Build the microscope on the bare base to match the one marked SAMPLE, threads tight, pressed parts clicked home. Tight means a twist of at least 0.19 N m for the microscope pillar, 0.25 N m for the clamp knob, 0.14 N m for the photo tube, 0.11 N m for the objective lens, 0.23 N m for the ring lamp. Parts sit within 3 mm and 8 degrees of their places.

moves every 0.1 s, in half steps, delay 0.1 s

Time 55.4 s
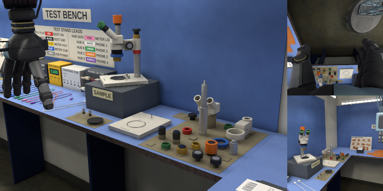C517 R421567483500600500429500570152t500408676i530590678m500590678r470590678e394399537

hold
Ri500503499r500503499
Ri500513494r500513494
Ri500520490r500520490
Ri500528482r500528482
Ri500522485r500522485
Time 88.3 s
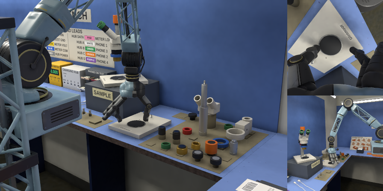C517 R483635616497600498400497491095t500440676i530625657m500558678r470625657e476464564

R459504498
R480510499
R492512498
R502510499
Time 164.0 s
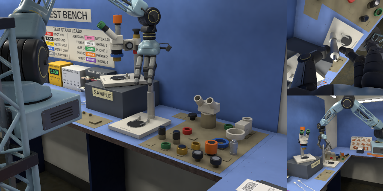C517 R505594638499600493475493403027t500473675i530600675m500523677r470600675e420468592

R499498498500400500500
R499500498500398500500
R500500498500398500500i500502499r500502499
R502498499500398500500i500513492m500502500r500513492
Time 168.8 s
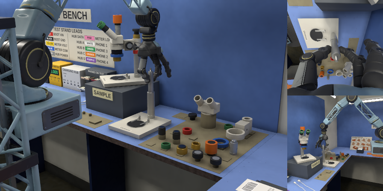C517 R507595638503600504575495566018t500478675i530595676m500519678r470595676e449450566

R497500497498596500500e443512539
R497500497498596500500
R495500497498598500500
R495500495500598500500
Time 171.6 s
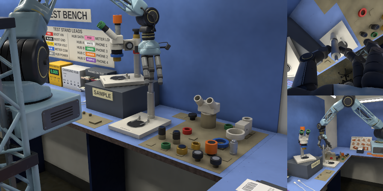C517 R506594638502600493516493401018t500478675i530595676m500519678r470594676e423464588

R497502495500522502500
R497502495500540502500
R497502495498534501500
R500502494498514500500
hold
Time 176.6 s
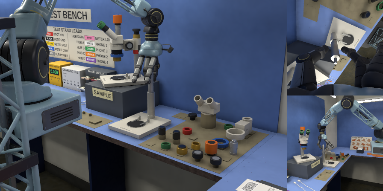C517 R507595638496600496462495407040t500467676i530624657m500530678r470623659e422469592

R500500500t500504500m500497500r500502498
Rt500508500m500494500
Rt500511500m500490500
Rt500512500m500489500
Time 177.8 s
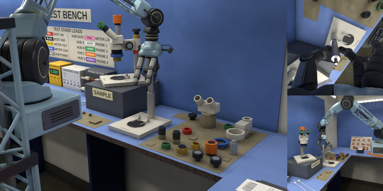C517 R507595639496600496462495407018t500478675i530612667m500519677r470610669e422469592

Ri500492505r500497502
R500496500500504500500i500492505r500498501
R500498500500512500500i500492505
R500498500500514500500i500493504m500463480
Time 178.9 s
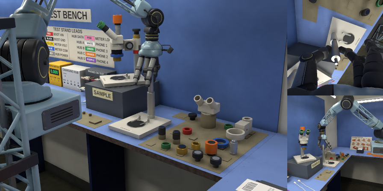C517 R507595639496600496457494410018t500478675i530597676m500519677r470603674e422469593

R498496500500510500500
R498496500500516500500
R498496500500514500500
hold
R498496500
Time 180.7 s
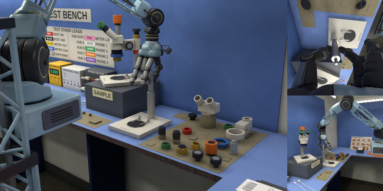C517 R507595638495600496439494421018t500478675i530597676m500519677r470603674e420471594

R498496501502516500500
R498496501500514500500
hold
hold
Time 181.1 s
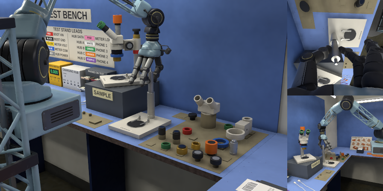C517 R507595638495600497434494425018t500478675i530597676m500519677r470603674e420471594

R498496501500510500500
R498496501500516500500
R498496501500514500500
hold
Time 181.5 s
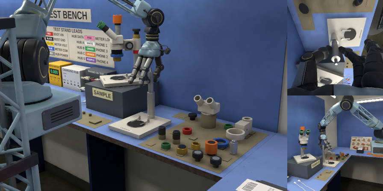C517 R507595638495600497429494429018t500478675i530597676m500519677r470603674e419472595

hold
hold
R495496503500510502500
R495496503500518502500
hold
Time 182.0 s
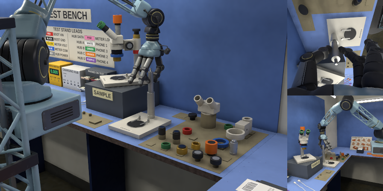C517 R507595638495600497426494433018t500478675i530597676m500519677r470603674e419472595

hold
R495496505502502500500
hold
hold
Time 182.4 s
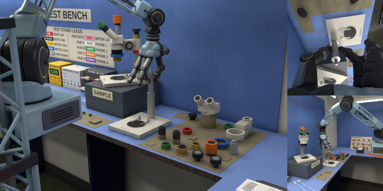C517 R507595638495600497424494436017t500479675i530597676m500519677r470603674e419472595

Rt500519492m500471486r500504498
Rt500507498m500489497r500502499
Rt500499500m500500501r500499500
Rm500501500r500498501
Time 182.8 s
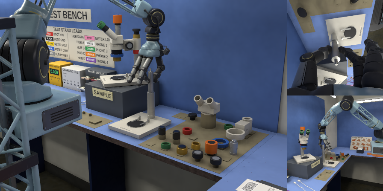C517 R507595638495600497424494436018t500478675i530597676m500520677r470605672e419472595

Rt500500499
R498500501t500500499m500500499
Rt500498499i500503498m500502499r500503498
Rt500493500i500511494m500507500r500509494
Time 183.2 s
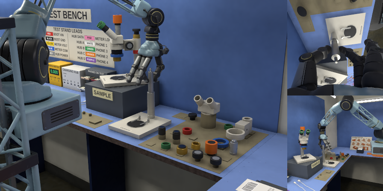C517 R507594639494600498423494436023t500476675i530597676m500522678r470603673e419472595

Rt500490500i500517490m500510500r500514490
Rt500492501i500516490m500507501r500514490
Rt500496500i500514490r500513490
Ri500512491r500509493
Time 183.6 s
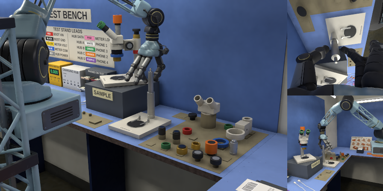C517 R507594639494600498423494436040t500467675i530613666m500530678r470617664e419472595

R500498500i500509493
R500484500t500500501r500503497
R500466500i500502498
R500440498
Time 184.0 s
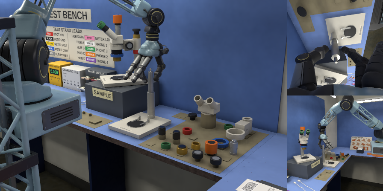C517 R507593639494600498423494436041t500467676i530623658m500531678r470623659e418471594

R501424496500498500500r500504497
R505428495500484500500e493470478
R508444492498466500500t500499500m500501500r500503497
R516464485498442500500t500495500m500505500r500501499
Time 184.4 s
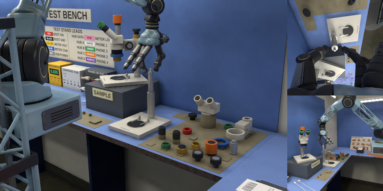C517 R507579638495600498428495431041t500467676i530624657m500531678r470624657e417464589

R521476481500422500500t500492500m500508500
R527482476500410500500
R527484476500406500500
R525484475500404500500
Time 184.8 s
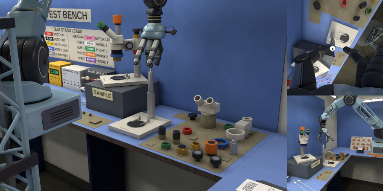C517 R512574634497600495476495403054t500460676i530624657m500538678r470625656e424458583

R525484473500404500500
R525492473500406500500
R525502473500410500500
R528514472500410500500
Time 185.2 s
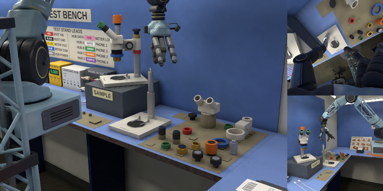C517 R516572629499600495535495406056t500459676i530624657m500539678r470625657e429453576

R530524470500410498500e535488474
R533536469500410498500
R531542469500412500500
R533544469500414500500
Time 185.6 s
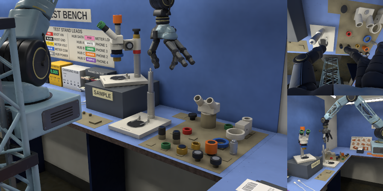C517 R522577624503600496584496446056t500459676i530624657m500539678r470625657e437450571

R533544467500414500500
R530546470500414500500
R530548470502414500500
R528552470502414500500
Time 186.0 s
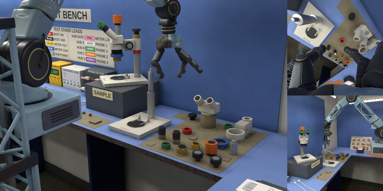C517 R529588617504600499599497513056t500459676i530624657m500539678r470625657e452450564

R528558470500414498500
R527564474500414498500
R527572474500412500500
R527578474500412500500
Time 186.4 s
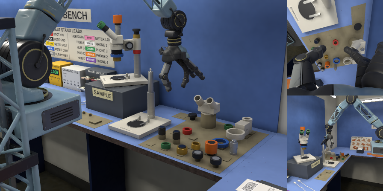C517 R534598612504600501578496562056t500459676i530624657m500539678r470625657e462452561

R525584473502408500500
R525584475502408500500
R527578476500412500500
R524572479500420500500
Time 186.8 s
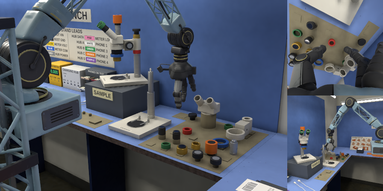C517 R539615607501600503524496597056t500459676i530624657m500539678r470625657e479459555

R517560484502434500500
R514548485502448500500e545532485
R511532490502464499500e527520492
R505520495500478498500e516512494
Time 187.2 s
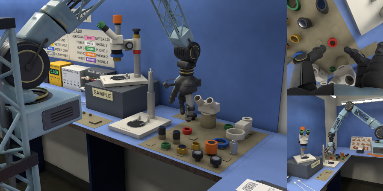C517 R543628603498600504476496597056t500459676i530624657m500539678r470625657e492467551

R503508497
R501502496500498500500
R500500500
hold
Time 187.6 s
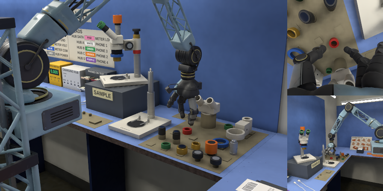C517 R544630602498600504466496594056t500459676i530624657m500539678r470625657e494469550

R500500500500500500500
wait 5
R500502500
hold
hold
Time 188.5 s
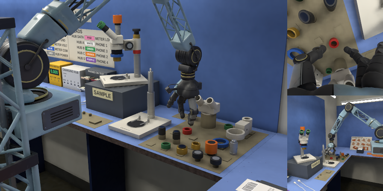C517 R544631602498600504466495594056t500459676i530624657m500539678r470625657e495469550

hold
R500500500500494500500
R500500500500484500500
R502500499498472500500
R502500499498464500500
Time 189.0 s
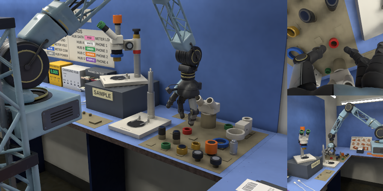C517 R544631602498600504461495592056t500459676i530624657m500539678r470625657e495470549

R502502500498464500500
R500502498498470500500
R500500500498478500500
R500500500500486500500
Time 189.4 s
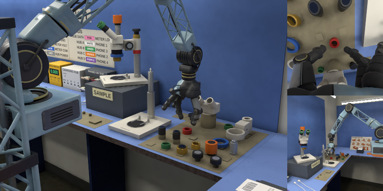C517 R545631602497600502439497579056t500459676i530624657m500539678r470625657e498471547

hold
hold
hold
hold
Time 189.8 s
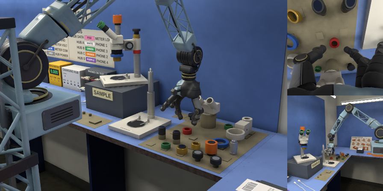C517 R545631602497600502435496576056t500459676i530624657m500539678r470625657e498471546

hold
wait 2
R500514500
R502530500498500500500
R500548500
